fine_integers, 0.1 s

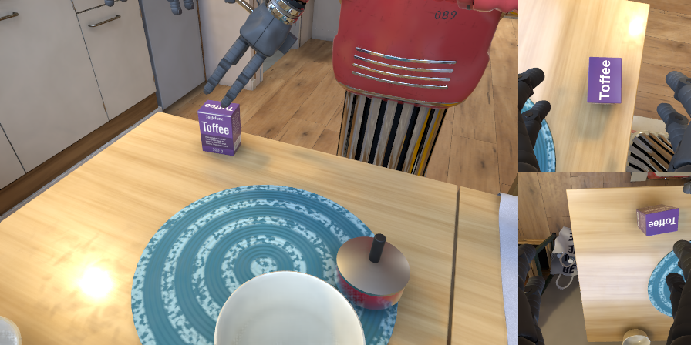R 401 -425 280, 0 0 -100, 0 100 0, 126, tips 18 -74 147, 18 74 147, -18 74 147, -18 -74 147. L 394 -268 159, 9 -58 -81, -99 -16 0, 116, tips 18 66 147, 18 -66 147, -18 -66 147, -18 65 147. Camera 938 51 430, -71 -35 -62, -43 90 -1
40083,-42515,28008,-10,-31400,-6,12610,1842,-7385,14667,1842,7366,14673,-1842,7366,14673,-1842,-7366,14673,39443,-26761,15882,20273,-17183,6568,11589,1842,6635,14684,1842,-6554,14685,-1842,-6552,14685,-1842,6537,14682

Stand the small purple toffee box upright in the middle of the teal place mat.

40072,-42515,28012,-10,-31408,-3,12610,1842,-7381,14669,1842,7362,14675,-1842,7362,14675,-1842,-7362,14675,39435,-27207,14548,20287,-17174,6565,11368,1842,6335,14684,1842,-6454,14685,-1842,-6452,14685,-1842,6437,14682
